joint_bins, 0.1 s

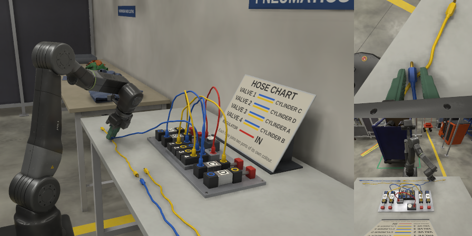R joints -36 23 83 32 77 81, 388 307 25, -30 41 -86, 80 60 0, 24. Torso joints 282. Base. Camera 69 -1106 551, 39 87 -30, 92 -40 2

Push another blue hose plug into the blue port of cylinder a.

128 128 128 128 128 128 55 128 128 128 128
